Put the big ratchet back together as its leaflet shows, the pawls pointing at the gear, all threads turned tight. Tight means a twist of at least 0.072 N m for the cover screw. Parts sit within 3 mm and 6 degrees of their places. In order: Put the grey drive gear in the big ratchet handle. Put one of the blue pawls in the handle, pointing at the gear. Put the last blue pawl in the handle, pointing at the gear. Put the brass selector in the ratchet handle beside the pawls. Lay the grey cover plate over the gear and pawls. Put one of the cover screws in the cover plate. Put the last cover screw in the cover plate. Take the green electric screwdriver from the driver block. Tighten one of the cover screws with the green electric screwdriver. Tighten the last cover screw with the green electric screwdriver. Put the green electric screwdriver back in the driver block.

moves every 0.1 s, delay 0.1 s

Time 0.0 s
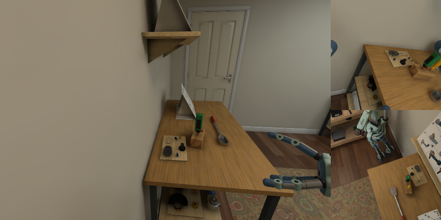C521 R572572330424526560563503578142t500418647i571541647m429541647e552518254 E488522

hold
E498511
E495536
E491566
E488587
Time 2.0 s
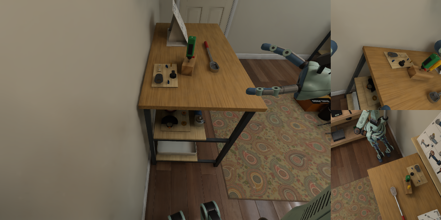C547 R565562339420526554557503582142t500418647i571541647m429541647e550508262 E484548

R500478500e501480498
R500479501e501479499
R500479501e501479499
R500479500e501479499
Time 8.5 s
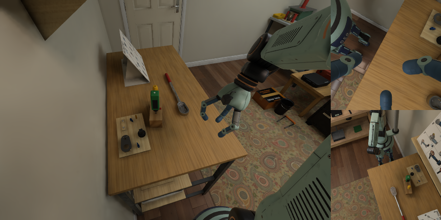C547 R535604325469591474462513592053t500458645i526515633m474515633e546508265 E484548

R454539516509479489500t500512488i495497499m504497499
R452539522509481492500t500511492i496498500m504498500
R452537525508484494500t500508496
R453535527508487496500t500506499i499499500
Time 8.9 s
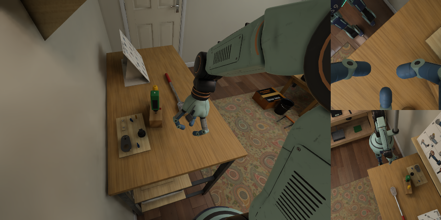C547 R518619332487597479440510580036t500471633i521512633m479512633e542510273 E484548

R453534529508487497500t500505500
R453533529507488498500t500498500i493496496m507496496
R452533530507489498500t500502500i500499500m500499500
R452532530507489499500i501501501
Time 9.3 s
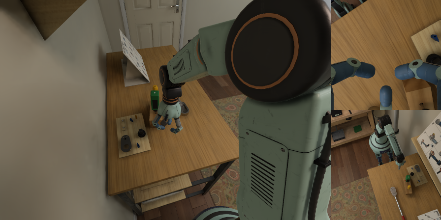C547 R495635346497599488425505566027t500474633i517510631m483510631e528520293 E484548

R454532529506490499500i503502502m497502502
R457529527506491499500
R461526525505492500500
R468521520504493501500
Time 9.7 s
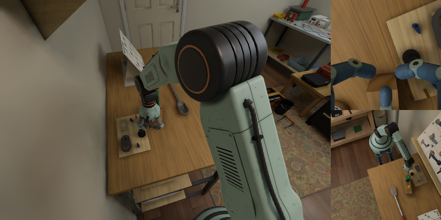C547 R478646356500600495416503555029t500477633i519511633m481511633e518529301 E484548

R477516516503495500500
R483511511503497500500
R489507507502498501500
R494504504
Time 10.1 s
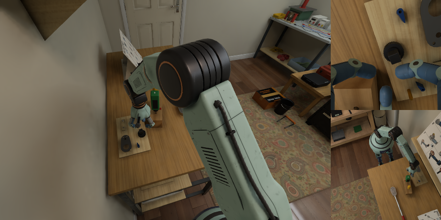C547 R468653362500600500412500548030t500477633i519511633m480512633e509538307 E484548

hold
hold
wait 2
R499499498500498500500
R498498496500496500500
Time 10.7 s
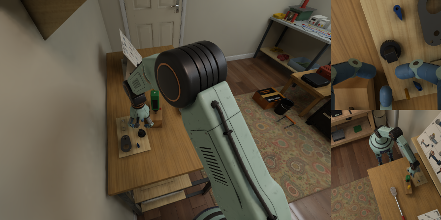C547 R467653363500600500412500548030t500477633i519511633m480512633e509538307 E484548

R497499494500494499500
R496500493500493499500
R496501494500494500500
R497501496500495501500
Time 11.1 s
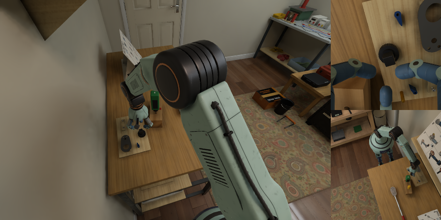C547 R466653360501600500409501541030t500477633i519511633m480512633e508538306 E484548

R498501498500497500500
R499500499
hold
hold
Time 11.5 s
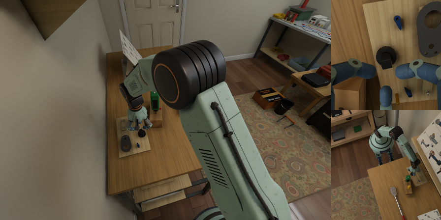C547 R465653359501600500407500536030t500477633i519511633m480512633e508538306 E484548

R500509500500499501500
R500519501
R500525501500499500500
R500524501
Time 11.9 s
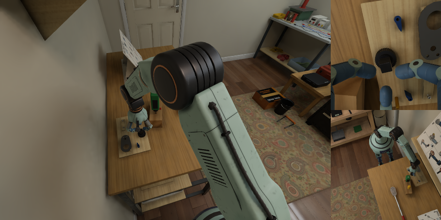C547 R465657359500600500407500536030t500477633i519511633m480512633e507539307 E484548

R501520500
R501516500
R500509500
hold
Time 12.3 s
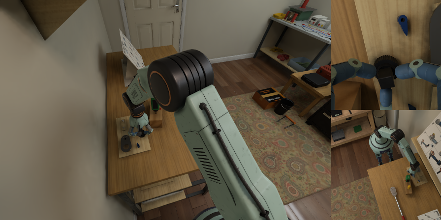C547 R465666359500600500406500535030t500477633i519511633m480512633e505545310 E484548

hold
hold
hold
R500502500
R500504500
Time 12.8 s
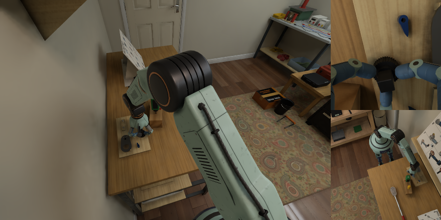C547 R465666359500600500406500535030t500477633i519511633m480512633e505545311 E484548

R500504500
R500504500
R500504500
R500504500
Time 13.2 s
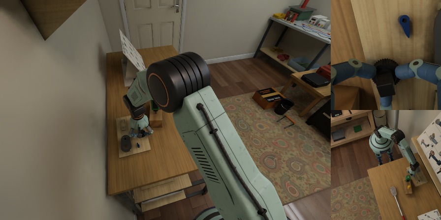C547 R465668360500600500406500535029t500477633i519511633m481512633e504546311 E484548

R500500500
Ri501500500
hold
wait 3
R500497499t500505500i496498500m504497500
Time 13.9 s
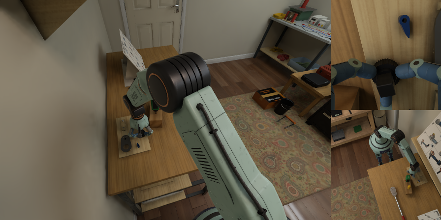C547 R465668360500600500406500535030t500477633i520511632m480512633e504546311 E484548

R500495499
R500496500t500505500i496498500m505497500
Rt500504500i496498500m501500500
Rt500499499i496498500
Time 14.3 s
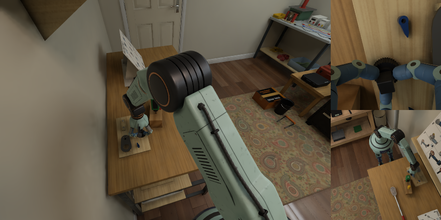C547 R465667359500600500406500535021t500482633i516509632m484510633e504545311 E484548

Rt500498499i496498500
Rt500501499i499499499m503497498
Rt500505498i496498497m507496496
hold
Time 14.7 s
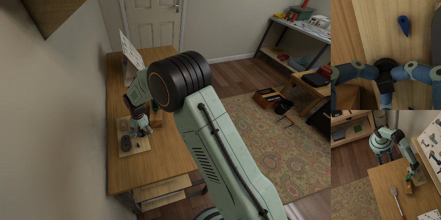C547 R465667359500600500406500535019t500482632i514508632m484510633e504545311 E484548

Rt500505498i495497497m507496496
R500498500i495497496
R500490500i494497496m507495495
R501481499t500505497m507494495
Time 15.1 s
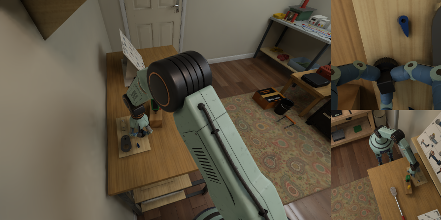C547 R465665359500600500406500535018t500483632i514508632m485510633e505544310 E484548

R507475494i493497495m508494494
R516472488t500506496i493496495m509493494
R528476479499501500500i492496495m509493493
R538484473499503500500
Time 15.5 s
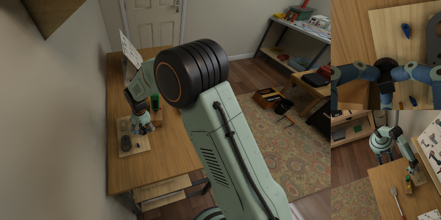C547 R472655354500600500406500535018t500483632i514508632m485510633e511534304 E484548

R546488476500503500500
R550489486500503500500
R548492506499503499500
R545496524499503499500
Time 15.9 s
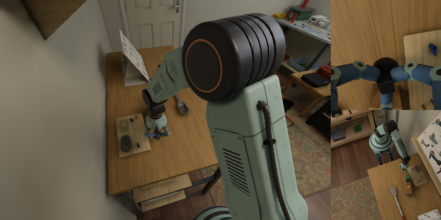C547 R489651348499600500408499539018t500483632i514508632m485510633e520526299 E484548

R542499535
R539499539500502499500
R538499540500503499500
R537499541
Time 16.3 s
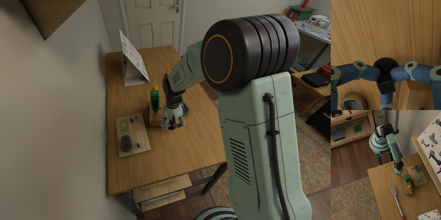C547 R507650363500600499410500543018t500483632i514508632m485510633e528527304 E484548

R537500541501502500500
R536501542501503500500
R530504544501503499500
R523508546501502499500
